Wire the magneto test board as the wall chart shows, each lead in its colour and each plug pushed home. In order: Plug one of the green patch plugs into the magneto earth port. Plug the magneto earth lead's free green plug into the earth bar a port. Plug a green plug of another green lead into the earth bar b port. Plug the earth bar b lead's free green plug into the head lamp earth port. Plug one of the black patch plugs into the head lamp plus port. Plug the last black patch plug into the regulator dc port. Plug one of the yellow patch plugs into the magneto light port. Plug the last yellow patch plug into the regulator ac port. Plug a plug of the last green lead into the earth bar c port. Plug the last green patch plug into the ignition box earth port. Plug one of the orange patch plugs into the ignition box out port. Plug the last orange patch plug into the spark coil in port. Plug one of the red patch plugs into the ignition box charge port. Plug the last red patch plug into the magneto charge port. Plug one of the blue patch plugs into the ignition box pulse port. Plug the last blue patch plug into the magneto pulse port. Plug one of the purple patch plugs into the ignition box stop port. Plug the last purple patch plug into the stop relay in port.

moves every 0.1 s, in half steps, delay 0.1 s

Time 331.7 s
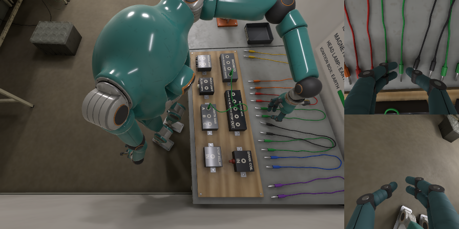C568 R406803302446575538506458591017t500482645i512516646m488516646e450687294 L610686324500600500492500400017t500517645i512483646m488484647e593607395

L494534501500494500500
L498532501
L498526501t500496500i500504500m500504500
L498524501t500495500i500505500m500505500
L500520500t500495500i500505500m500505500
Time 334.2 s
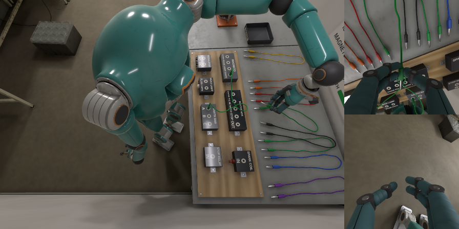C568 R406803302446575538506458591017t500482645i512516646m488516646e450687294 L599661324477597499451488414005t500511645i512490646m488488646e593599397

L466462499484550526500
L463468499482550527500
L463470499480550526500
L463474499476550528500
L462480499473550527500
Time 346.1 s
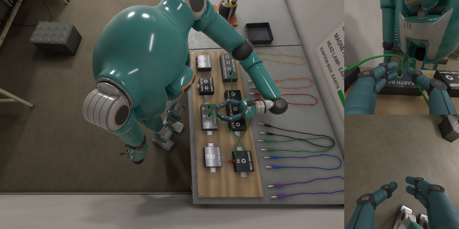C568 R406803302446575538506458591017t500482645i512516646m488516646e451687294 L548671323402521500499498600018t500518646i512483647m488484646e575654392

L548450507528490459500
L548454507529488456500e542422517
L548458507528484454500
L549462509528482454500
L549468509526480455500
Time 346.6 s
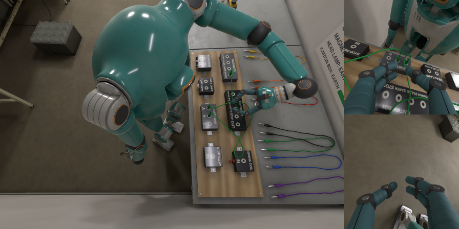C568 R406803302446575538506458591017t500482645i512516646m488516646e450687294 L562659325419558499482475595017t500517646i512483647m488484646e587634396

L554470508524476454500
L555476510522474455500
L556484512519474454500
L557488511518474455500
L560494512513472455500
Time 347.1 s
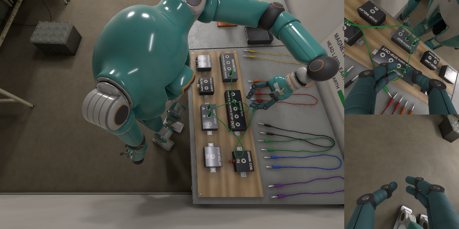C568 R406803302446575538506458591017t500482645i512516646m488516646e450687294 L580653328455589500445473579017t500517646i512483647m488483646e592615401

L560504512511470456500
L560514512509470457500
L558524513508472458500
L551536512503476462500
L540548509502480470500
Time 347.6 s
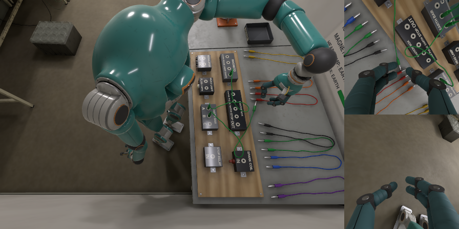C568 R406803302446575538506458591017t500482645i512516646m488516646e450687294 L595657331490599500421492561017t500517646i512483647m488483646e593610404

L526552507501488484500
L515548503
L508532503
hold
hold
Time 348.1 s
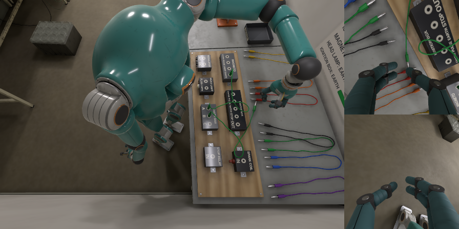C568 R406803302446575538506458591017t500482645i512516646m488516646e450687294 L601668332500600500416500555017t500517646i512483647m488483646e592614407

hold
L492518502502494499500
L484538504502490499500
L481550503500486500500
L485550501499482498500e496520506
L486552503500478500500
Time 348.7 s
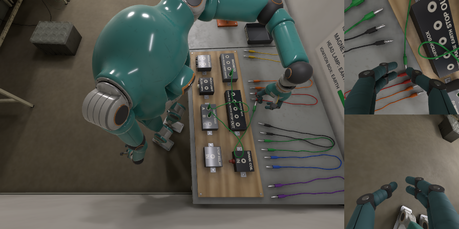C568 R406803302446575538506458591017t500482645i512516646m488516646e450687294 L598675332500600500413500549017t500517646i512483647m488483646e592618407

L490552503500480500500
L493554504500486500500
L496552502499492498500
L498542501
L500530500t500495500i500505500m500504500
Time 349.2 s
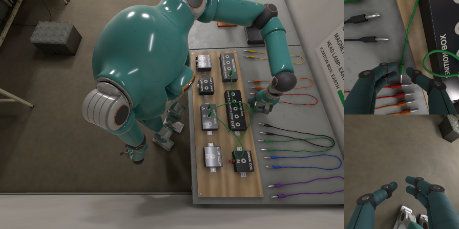C568 R406803302446575538506458591017t500482645i512516646m488516646e450687294 L595690333501600500406501535017t500517646i512483647m488483646e590626408

L500522500
L500518500t500494500i500505500m500505500
L500516500t500495500i500506500m500505500
Lt500499500m500499500
Li500503500m500499500
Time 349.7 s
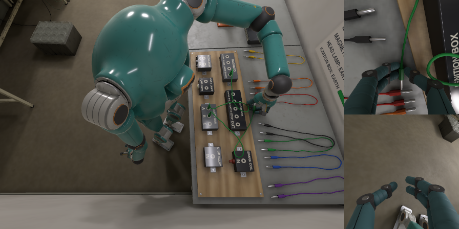C568 R406803302446575538506458591017t500482645i512516646m488516646e450687294 L595693333501600500406501535008t500513646i512489647m488487647e589627408

Lt500490496i500507497m500508497
Lt500480491i500514493m500516494
L501516502t500474486i500519490m500521490
Lt500477488i500517492m500518492
L501508502t500480490i500515493m500516493
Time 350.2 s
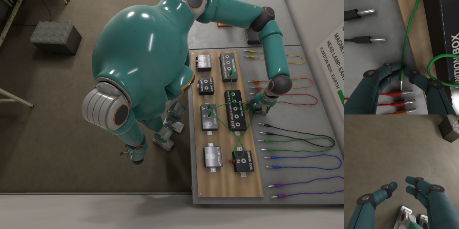C568 R406803302446575538506458591017t500482645i512516646m488516646e450687294 L595693333501600500406501535004t500511644i512492646m488489646e589627408

L501500502t500482492i500513494m500514494
L501488502t500483493i500512495m500513495
L500470500t500484493i500511495
L496446502t500485493m500512495
L493428504498500501500i500511495
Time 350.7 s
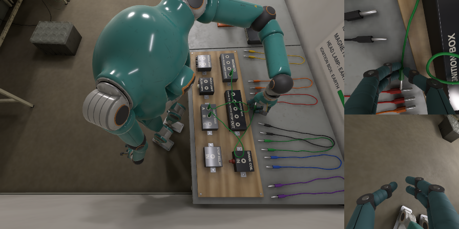C568 R406803302446575538506458591017t500482645i512516646m488516646e451687294 L595689333501600500406501535004t500511645i512491646m488488646e590624408

L484412508490500507500m500512495e506456529
L476400515480502513500t500486494i500510496e501452551
L465402520471504517500
L456414525467506519500
L452426529462506522500m500511496
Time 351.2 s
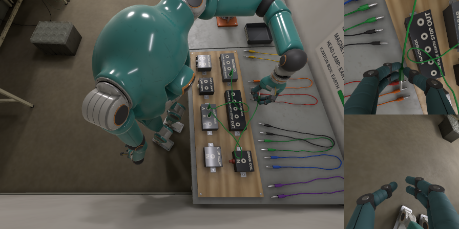C568 R406803302446575538506458591017t500482645i512516646m488516646e449687294 L589664336491598483407498537005t500511645i512491646m488488646e589614423

L447438532458506524500
L441450534454506524500t500487494
L438462536452506525500
L436474537452506525500
L433484536452506525500e426470596
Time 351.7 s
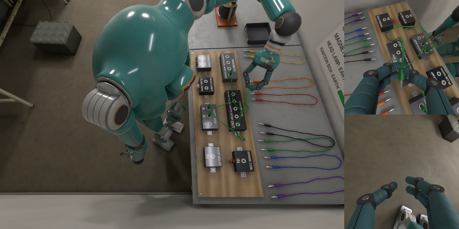C568 R406803302446575538506458591017t500482645i512516646m488516646e450687294 L574650344473582450410496543005t500511645i512491646m488488647e579610447

Re505502502 L440494533457506522500e431470576
L449502528462504517500
L450508525463504516500
L447520527463504519500
L444524531460502518500
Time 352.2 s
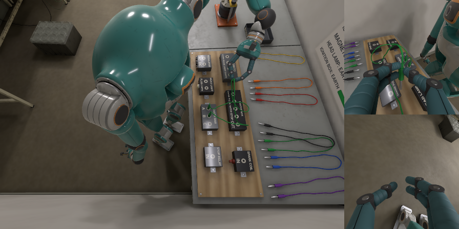C568 R406803302446575538506458591017t500482645i512516646m488516646e450687294 L557648353457548424413498548005t500511645i512491646m488488647e558610469

L440534533460502518500
L436548533460502518500
L443554529463502516500
L454556524471502513500
L466550517481502507500e451552496
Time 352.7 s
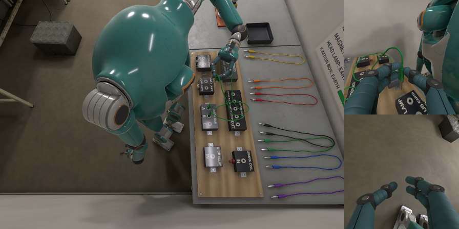C568 R406803302446575538506458591017t500482645i512516646m488516646e450687294 L543657360452513413413501549005t500511645i512491646m488488647e538633476

Re498500501 L475544513491502505500
L486528507
hold
L500504500
hold
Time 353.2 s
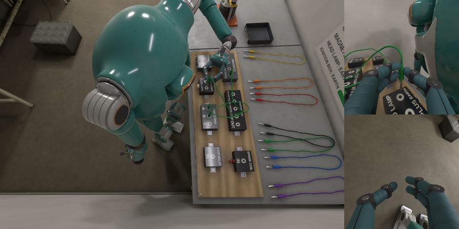C568 R406803302446575538506458591017t500482645i512516646m488516646e450687294 L537665363451503413413502549005t500511645i512491646m488488647e529641475

hold
hold
L503512505499500498500
L505526511497500499500
L502526504
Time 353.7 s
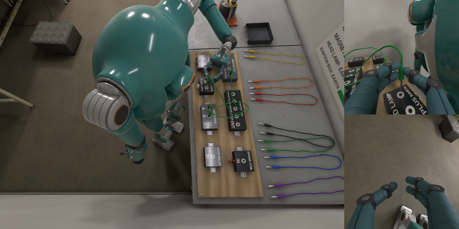C568 R406803302446575538506458591017t500482645i512516646m488516646e450687294 L538668364451503413413503549005t500511645i512491646m488488647e529642475

L497520495
L496514493
L497512495
L502512499
L504516503
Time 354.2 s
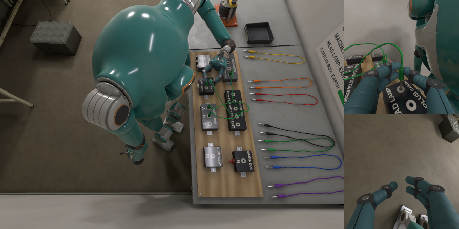C568 R406803302446575538506458591017t500482645i512516646m488516646e450687294 L538672363451502413413503549005t500511645i512491646m488488647e528646473

L503514505
L502512504
L501510502502500499500
L500510500504500498500
L499508498505500497500
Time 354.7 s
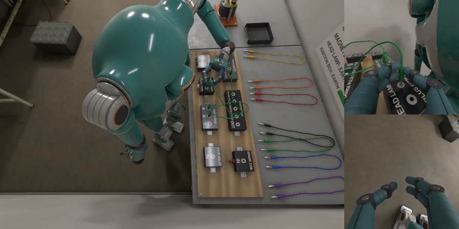C568 R406803302446575538506458591017t500482645i512516646m488516646e450687294 L538675363450503413413503550005t500511645i512491646m488488647e528647472

L499508498505500497500
L499504498504500498500t500492497i500507497m500508497
Lt500496499i500503499m500505498
Lt500497499m500504498
hold
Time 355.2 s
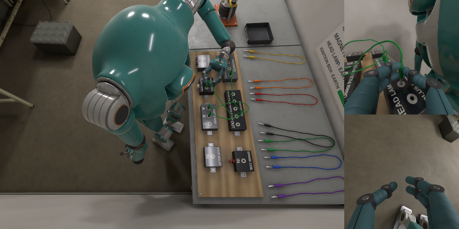C568 R406803302446575538506458591017t500482645i512516646m488516646e450687294 L538675363450505413413503550003t500510645i512491646m488489646e528646473

Lt500497499i500502499m500503499
L499500498t500499500i500501500m500501500
L499498498t500501500i500499500m500499500
L499498498t500502500i500498500m500498500
Lt500504500i500497500m500497500
Lt500505500i500495500m500496500
Lt500508500i500491500m500495500
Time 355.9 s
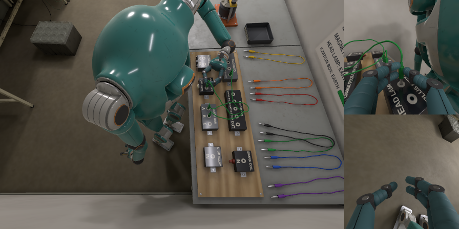C568 R406803302446575538506458591017t500482645i512516646m488516646e450687294 L538675363451505413413503550009t500513645i512489646m488486647e529646473

Lt500505500
Li500496500
Lt500501501
hold
hold
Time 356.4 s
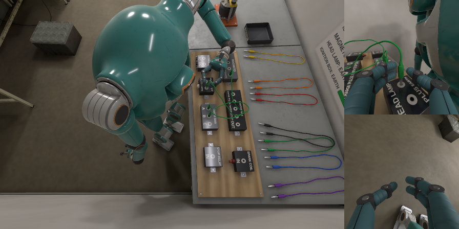C568 R406803302446575538506458591017t500482645i512516646m488516646e450687294 L538675363451505413413503550020t500519645i512481646m488482647e529646473

hold
L498496496496500500500t500498500i500501500m500502500
L496494493493500499500t500493498i500504499m500505499
L497496495t500494500i500505500m500505500
Lt500495500m500505500
Lt500496501i500504501m500504501
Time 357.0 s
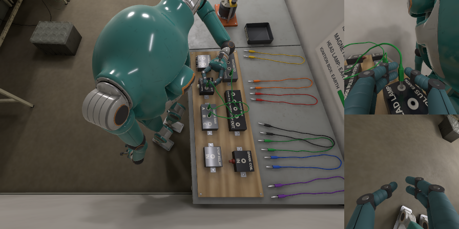C568 R406803302446575538506458591017t500482645i512516646m488516646e450687294 L537674362451503413413505549011t500513645i512485646m488486647e528647472

Lt500501500i500504500m500501500
Lt500501500i500505500
Li500505500m500500499
Li500505500
Lt500494498i500503499m500504499
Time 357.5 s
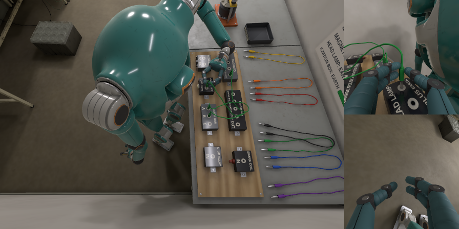C568 R406803302446575538506458591017t500482645i512516646m488516646e450687294 L538674362451503413413505549009t500515646i512490647m488487647e528647472

Lt500488495i500506496m500509497
Lt500482492i500511494m500513495
Li500512494m500513495
hold
hold
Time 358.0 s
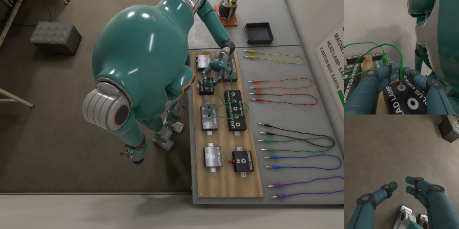C568 R406803302446575538506458591017t500482645i512516646m488516646e450687294 L537674362451503413413505549005t500512645i512491646m488488646e528647472

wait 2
L503500501
L503500501503500501500
hold
L500502500
L501504502
L502504504
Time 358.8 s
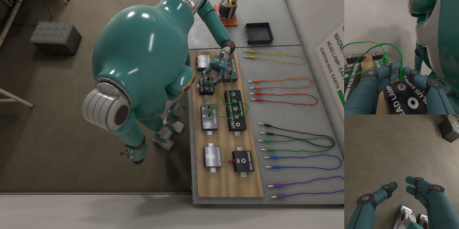C568 R406803302446575538506458591017t500482645i512516646m488516646e450687294 L538674362451504413413504550005t500512645i512491646m488489646e528647472

L505504504
L505504504
hold
L504504503
L502504499
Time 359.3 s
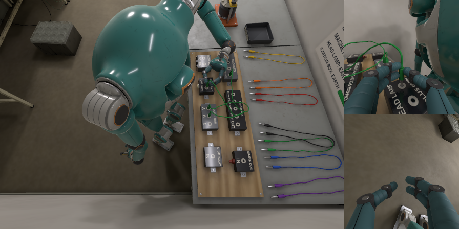C568 R406803302446575538506458591017t500482645i512516646m488516646e450687294 L538674363450503413413504550005t500512645i512491646m488489646e528647472

L498504496
L496506497
L497506499
hold
L502506504
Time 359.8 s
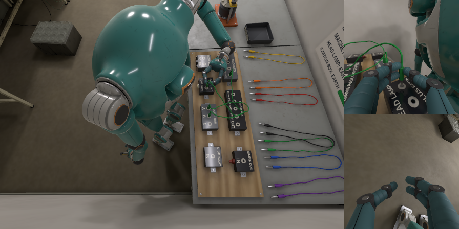C568 R406803302446575538506458591017t500482645i512516646m488516646e450687294 L538674362450503413413504550005t500512645i512491646m488489646e528647472

hold
L502508504
hold
hold
L500502500
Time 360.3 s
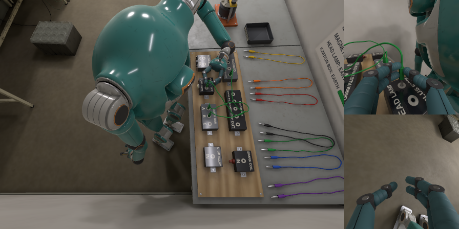C568 R406803302446575538506458591017t500482645i512516646m488516646e450687294 L538675363450503413413504550004t500512645i512491646m488489646e528647472

L499498498
L498500496
hold
L500504500
L501504502
L502504504
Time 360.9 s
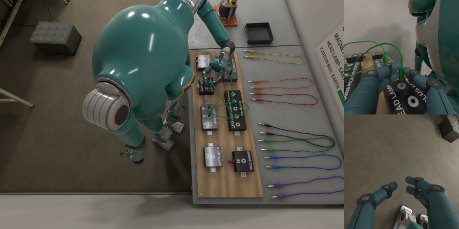C568 R406803302446575538506458591017t500482645i512516646m488516646e450687294 L538674363451503413413504550004t500512645i512491646m488489646e528647472

L505504504
hold
L503506501
L500506500t500488495i500508497m500509497
L499506498t500493497i500505498m500505498
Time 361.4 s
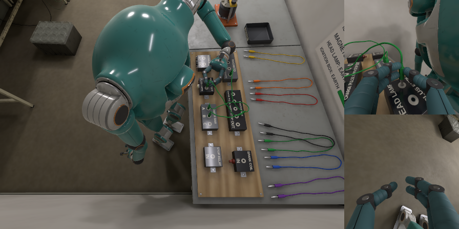C568 R406803302446575538506458591017t500482645i512516646m488516646e450687294 L538675363450503413413504550004t500511645i512491646m488489646e528647472

L496506497t500495498i500503499m500503498
L496506497
L498506501t500494498i500504499m500505499
L501506502t500493497i500505498m500506498
L501508502t500492497i500506498m500507498
